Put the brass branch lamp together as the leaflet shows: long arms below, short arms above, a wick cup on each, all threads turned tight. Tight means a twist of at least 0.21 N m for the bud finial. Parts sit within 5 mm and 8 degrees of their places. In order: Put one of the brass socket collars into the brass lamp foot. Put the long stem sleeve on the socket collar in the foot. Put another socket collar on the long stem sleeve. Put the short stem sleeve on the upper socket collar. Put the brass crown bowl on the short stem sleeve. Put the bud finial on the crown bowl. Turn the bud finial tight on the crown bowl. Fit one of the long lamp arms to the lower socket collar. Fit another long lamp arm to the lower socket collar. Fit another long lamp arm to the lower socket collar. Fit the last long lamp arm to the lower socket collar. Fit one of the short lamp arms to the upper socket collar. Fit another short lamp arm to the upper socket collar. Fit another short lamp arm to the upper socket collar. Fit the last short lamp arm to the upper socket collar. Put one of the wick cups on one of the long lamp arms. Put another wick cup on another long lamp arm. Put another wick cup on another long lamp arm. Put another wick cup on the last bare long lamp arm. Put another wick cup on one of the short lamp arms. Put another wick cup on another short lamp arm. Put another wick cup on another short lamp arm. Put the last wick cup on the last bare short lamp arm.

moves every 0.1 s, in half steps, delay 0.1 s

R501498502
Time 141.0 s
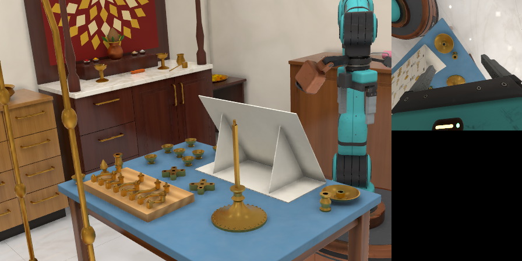C517 R598591567500600500530500405110

B504502500
B516507500
B531513500
R497500500 B544519499
B551522499
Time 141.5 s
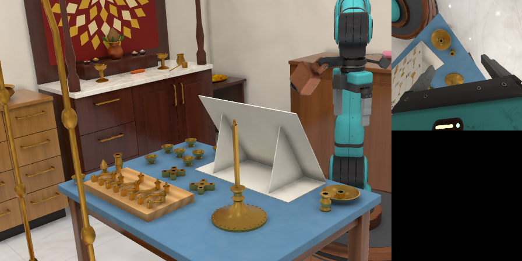C517 R592591561500600500530500405110

B553523499
B549521500
B538517500
B523510500
hold
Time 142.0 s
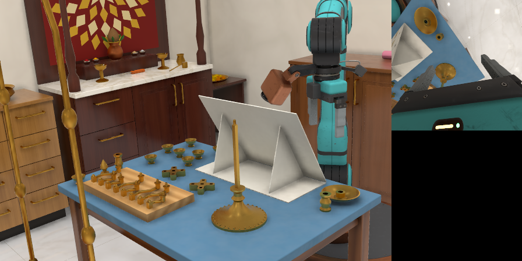C517 R573591545500600500530500404110

hold
hold
hold
hold
hold
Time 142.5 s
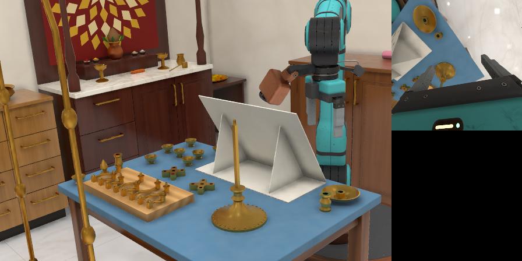C517 R572591544500600500530500404110

hold
R482504523499490496460
R461512544497482490460
R433520570496470483460
R416526587496462480460
R404528597498458479477
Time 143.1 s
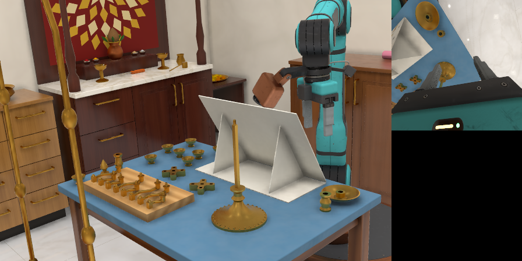C517 R567592549504600499536498407069

R399528601500456479500
R396526603502454480500
R392524604506454482500
R389520604508454485500
R386520604511454488500
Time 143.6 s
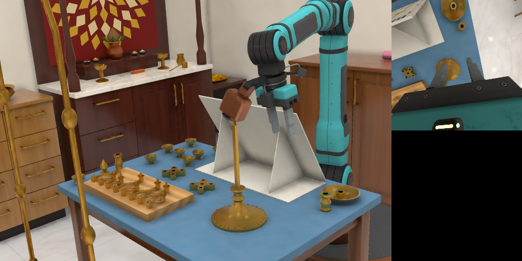C517 R549598567518598502561491421046

R385524600512454493500
R384532595515454496500
R383548588517454496500
R385564581519456497500
R390580572519458497500
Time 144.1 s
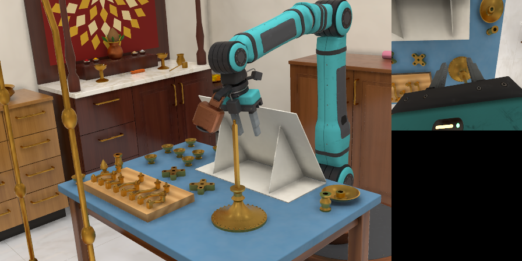C517 R529603584522597514579491439046

R395594565520460499500
R400602555521462500500
R405610549520464502500
R410614542520466502500
R416616537518468503500
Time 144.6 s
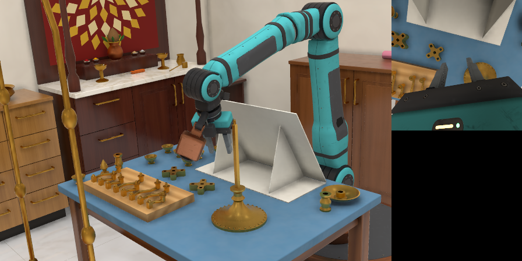C517 R509619597518593531592494462046

R428606529517472504500
R440594525514476504500
R455570517511482504500
R469548510508488504500
R484526506
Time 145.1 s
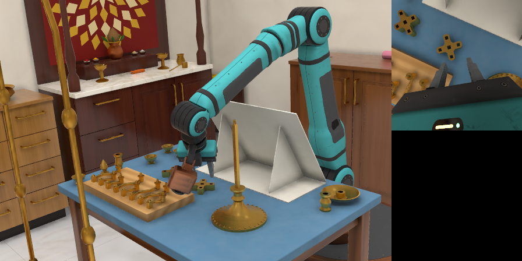C517 R493641603510589544598499480046

R493512504
hold
hold
hold
hold
hold
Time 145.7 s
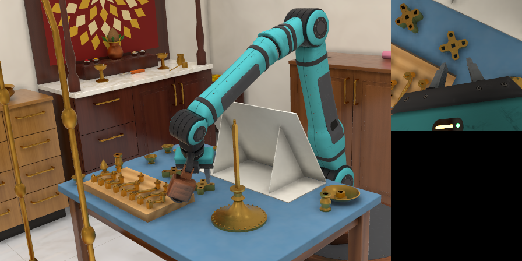C517 R491644604508588547599500483046

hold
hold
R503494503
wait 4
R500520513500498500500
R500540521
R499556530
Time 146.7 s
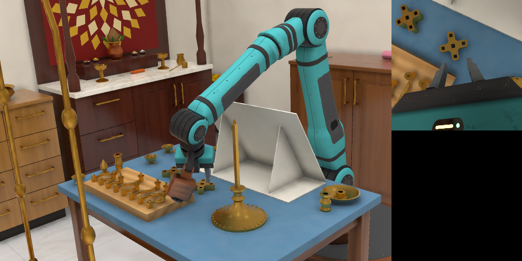C517 R491644604508588546599500483046

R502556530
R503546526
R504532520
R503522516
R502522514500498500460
